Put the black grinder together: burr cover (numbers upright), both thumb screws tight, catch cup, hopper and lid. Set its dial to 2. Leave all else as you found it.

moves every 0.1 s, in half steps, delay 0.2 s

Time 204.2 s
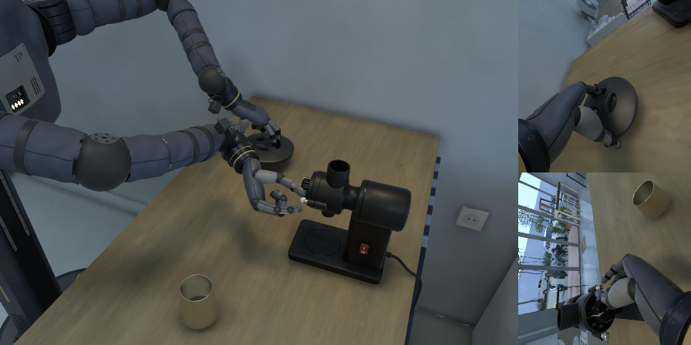C538 R520636404593500464470554421006t516531624i515563626m507543573r490541566l479539559e436601387 L500665496508600499401508507088t514508624i524405625m506403626r490458556l478458551e436581561

Rt499504500i501494500
R498498498502500500500t500499500i501494500
R498498498523500490500t500503499i500495498
R500500498555500478500t501508497i501491496m500500497r500500498l501500498
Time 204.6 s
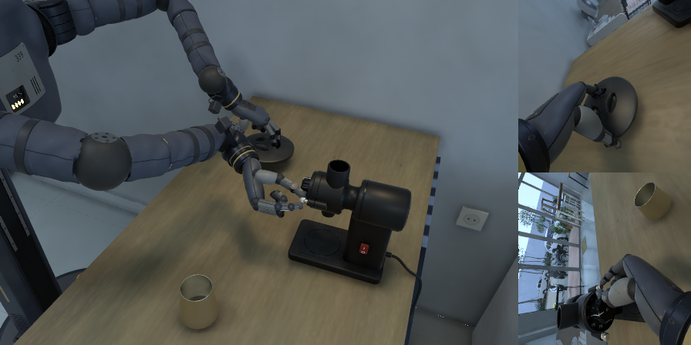C538 R520636404593501464469552420002t515534625i516558626m506544574r490541566l478539559e436600387 L500665497508600499401508507088t514508624i524405625m506403626r490458556l478458551e436581561

R502500500578500470500t501513496i502489495r500500497
R500500500585500466500m501500497l501500497
R498500500587500466500m501500497r500500497
R498500500587500466500t502511497m500500497r500500497l500500498
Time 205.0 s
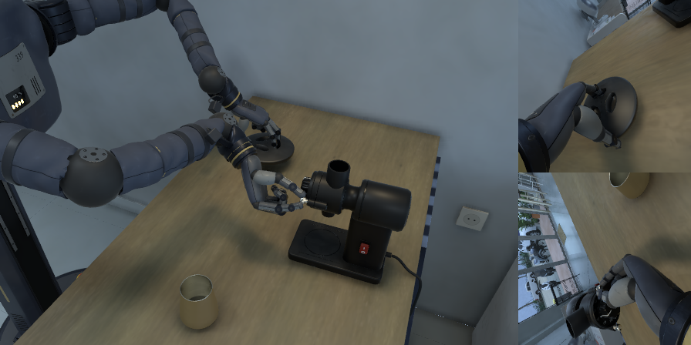C538 R520636404593500464481585451000t514535624i516556625m506544572r490541564l479539557e435601379 L500665497508600499401508507088t514508624i524405625m506403626r490458556l478458551e436581561

R500500500585498467500t503511497m500500497l500500498
R498502500585498467500m500500497r500500497l500500498
R498502500585500467500
R500502500585500467500m500500497r500501497l500501498
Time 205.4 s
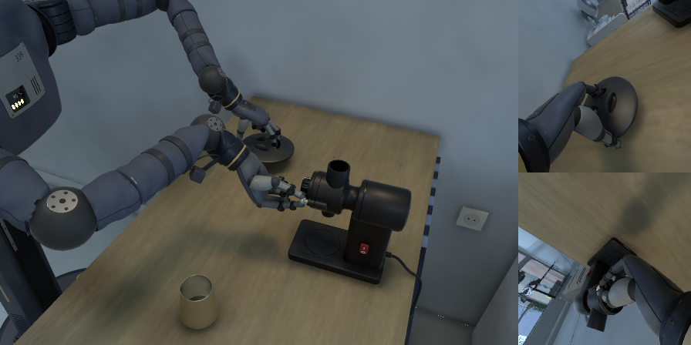C538 R520636404593500464505599514000t514535624i517556625m506544568r490541561l479539555e428608363 L500665497508600499401508507088t514508624i524405625m506403626r490458556l478458551e435581561

R498502498566498474500 Lt499480503i500513501m499508500
R498502498532498486500t504511497m500500497r500501498l500501498
hold
hold
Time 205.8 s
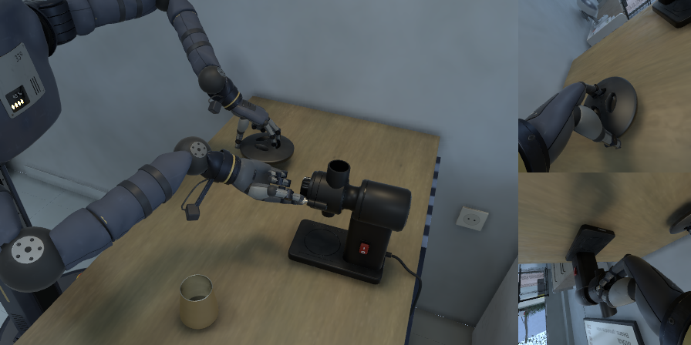C538 R520636404593501464523574562000t514535624i516556625m507544565r490541558l478540552e417619352 L500665497508600499401508507088t514508624i524405625m506403626r490458556l478458551e435581561

Rm500501499r499501499l500501499
R498502500500500500500t502506498i501495498r500501500
R500502500502500500500t500501500i500501500m500500501r500500501l500500501 Lt502480503
R500502502483500507500t500499500i500502500m500499501r500499501l500499501
R500502502447500520500t500498500i499503500
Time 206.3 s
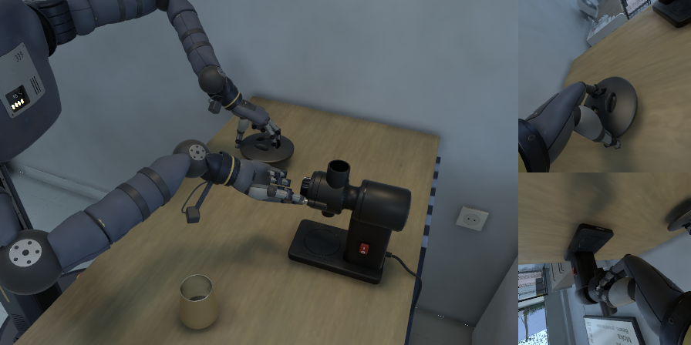C538 R520636405593500464524574563001t514535624i517556625m507545563r490542556l478542551e416620352 L500665497508600499401508507088t513508624i524406626m506403626r490458556l478458551e436581561

R500500502422500530500t501497500i500504500
R500500502415500534500
R500498502413500536500i500502500
R500498500411500536500
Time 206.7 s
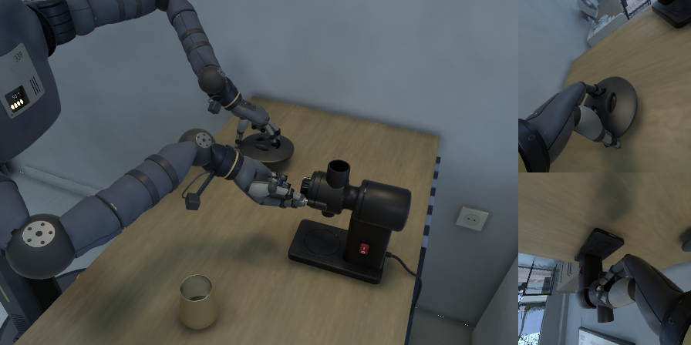C538 R520636404593500464514593535005t514532624i516559625m507544564r490541557l478541552e423614356 L500665496508600499401508507088t514508624i524406625m506404626r490458556l478458551e436581561

R500498498411500534500
R498500500413502534500i499501500m500499504r500500503l501499502
R498498500413502534500m500500504r500500504l501498503
R500498500413502534500m500500504r500499503l501499505
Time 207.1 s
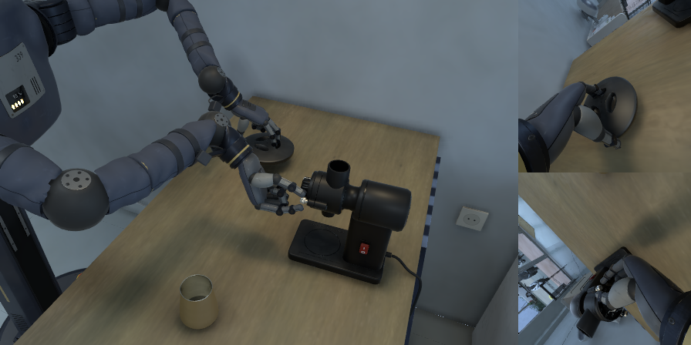C538 R520636404594500465489595470007t514531624i516561625m507544564r490541557l478541552e432604371 L500665497508600499401508507088t514508624i524406625m506404626r490458556l478458551e436581561

R500496500432502526500r500500502
R500498500466500512500m500500502r500500502l501500503
R500500500m500500502r500500502l500500502
Rr500500502l500500502
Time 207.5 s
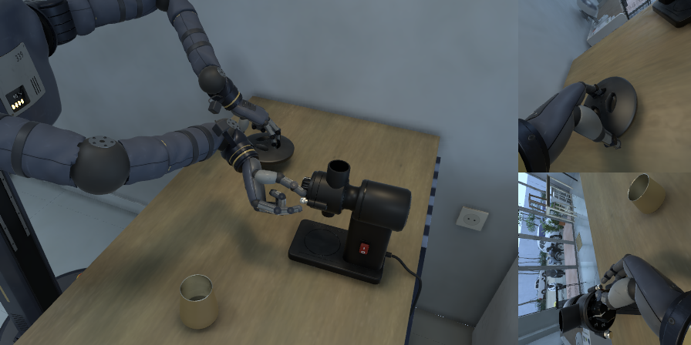C538 R520636404593500464470557423007t516531624i516563625m507544568r490541561l479539557e436601386 L500665497508600499401508507088t514508624i524406625m506404626r490458556l478458551e436581561

Rm499500502r500500502
Rt499505500i500495500m499500504r500500503
R500498500498500502500
R498498498t499505500i500495500
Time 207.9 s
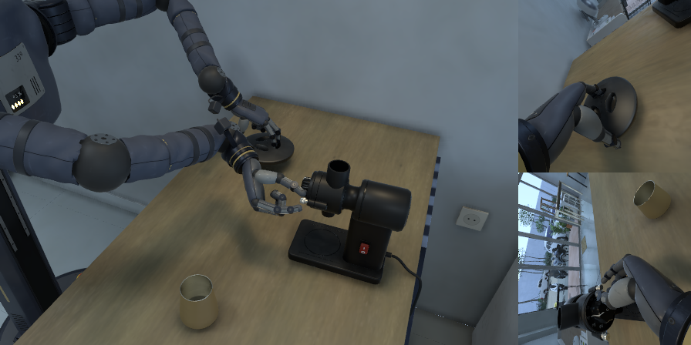C538 R520636404594500465470553421006t516531624i515562625m506543571r490541564l478539559e436601387 L500665496508600499401508507088t514508624i524406625m506404626r490458556l478458551e436581561

R498498498500500500500t500500499i501495500m500500501
R500500498521502490500t501503499i501496499
R500500498557502478500t501508497i501493497m500500498r500500498l500500499
R500500498580500470500t502513496i502489495m500500497r500500497l501500497e487502429
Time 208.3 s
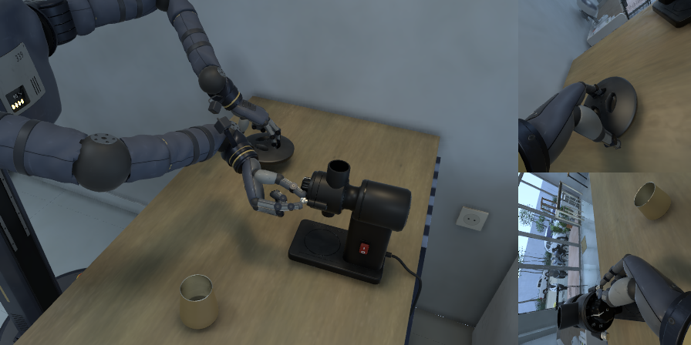C538 R520636404594500465470554421001t515534624i516558626m506543574r490541566l478539559e436601387 L500665497508600499401508507088t514508624i524406625m506404626r490458556l478458551e436581561

R500500498585498467500m500500497
R498500498585500467500i501491497m500500497r500500497l501501497 Lt502480503m498508500
R498500498587500466500t502511497m500500497r500500497
R500502500587500466500t503512497m500500497l500500498
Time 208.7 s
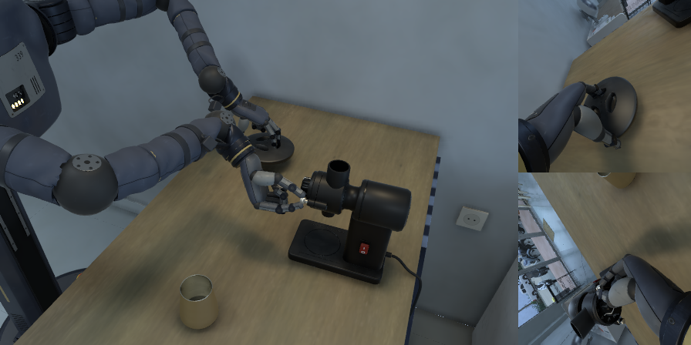C538 R520636404593500464487593466000t514535624i517556625m506544571r490541563l479539557e434602375 L500665497508600499401508507088t514508624i524406625m506404626r490458556l478458551e436581561

R498502500587498466500m500500497r500500497l500500498
R498502498585498467500
R500502498585498467500t503512496m500500497r500501497l500501498
R500502500566500474500
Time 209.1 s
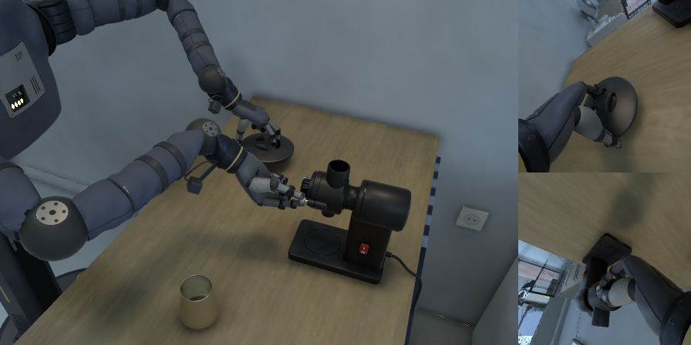C538 R520636404593500464511595530000t514535624i516557625m506544568r490540560l479540554e425610359 L500665497508600499401508507088t515508624i523405625m506404626r490458556l478458551e436581561

R498504500532500486500m500500497r500501498l500501498
hold
R500504500
R500504498500498500500t504511497m500501498r499501499l500501499
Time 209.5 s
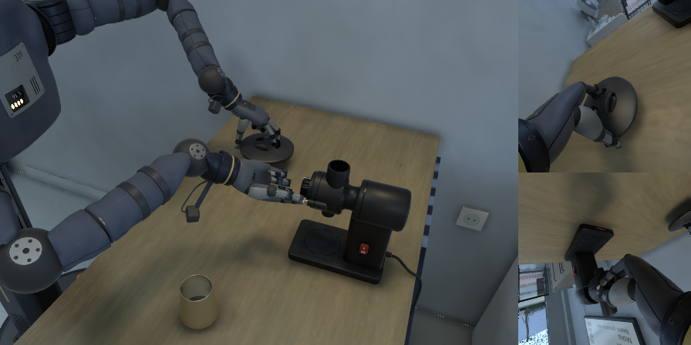C538 R520635404593500464524574563000t514536624i516557625m506544565r490541557l478541552e417619352 L500665497508600499401508507088t515508624i523405625m506404626r490458556l478458551e436581561

hold
hold
R500502500500500500500t502506498i501495498m500500501 Lt500479503
R500502502496500503500t500500499i500499500m500499501r501500500l500499500
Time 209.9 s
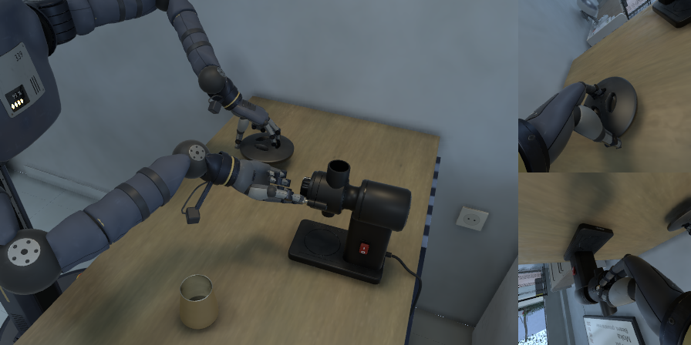C538 R520635404594500465524574563000t514536624i516557625m506545562r490542556l478542551e416620351 L500665497508600499401508507088t515508624i523405625m506404626r490458556l478458551e436581561

R500502502466500514500t500499500i500502500
R500502502432500526500t500498500i499503500
R500500502416500531500t500497500i499504500
R500500502413500534500t500498500
R500500500411502534500i500502500
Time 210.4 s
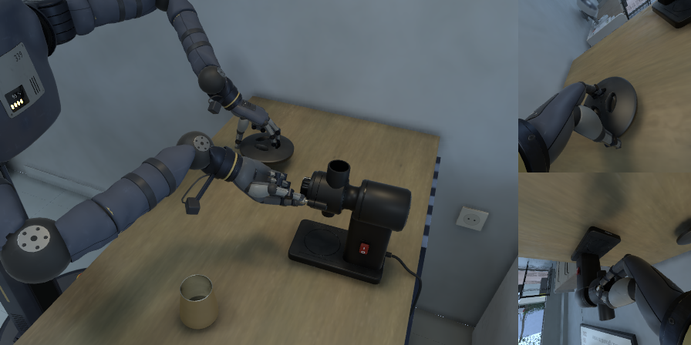C538 R520636404594500465516589543003t514533624i516558625m506544564r491542556l478541551e421614355 L500665496508600499401508507088t515508624i523405625m506404626r490458556l478458551e436581561

R500500500411502534500m500500502r499499502l501500501
R498500500413502536500t501500500i500501500m500498504r499499504l501499503
R498498500413502534500m500499507l501498504
R500498500413500534500i500501500m500500505r500499506l500499505
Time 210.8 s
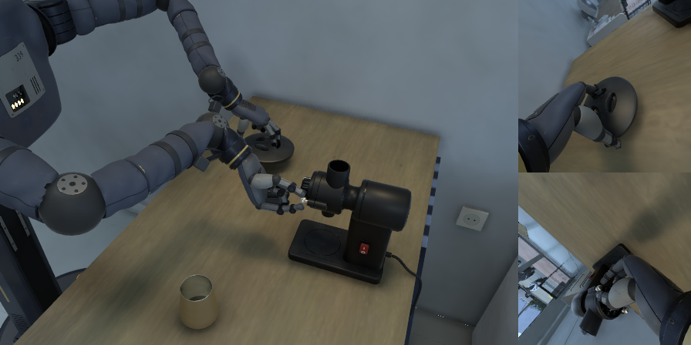C538 R520636405594499465492597478007t514531624i516561625m506544564r490542557l478541551e432604369 L500665497508600499401508507088t515508624i523405625m506404626r490458556l478458551e436581561

R500498500418500533500m500500503l500499504
R500498500449502519500m500500502r500499505
Rm500500502r500500502l501500502 Lt499480503
Rm500500502l501500502
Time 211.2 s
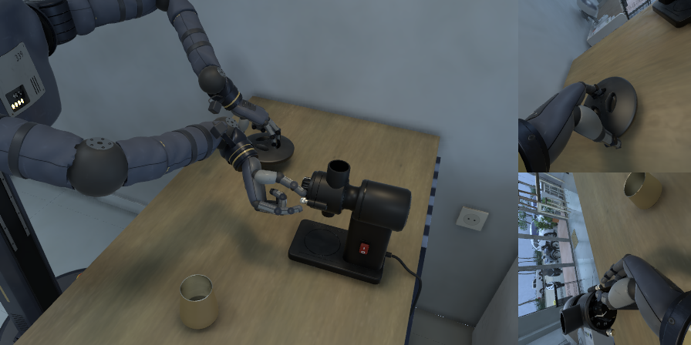C538 R520636404594500465472561426007t515531624i516563625m506543570r490540563l478539557e436600385 L500665497508600499401508507088t515508624i523405625m506404626r490458556l478458551e436581561

R500502500500500502500m500500502
Rm500501502l500500501
Rt498499500
Rt499503500i500496500r500500501
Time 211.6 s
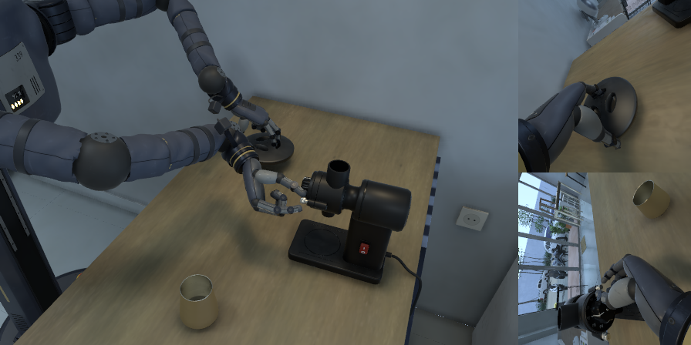C538 R520636404593500464470554421006t516531624i516563625m506543573r490540565l479539559e436600387 L500665496508600499401508507088t514508624i523406626m506404626r490458556l478458551e436581561

R498498500498500500500t499504500i500495500
R498498498496500501500t499504500i500495500
R500498498498500500500t499504500i500495500
R500498498508500497500t500499500i501495500 Lt501480503
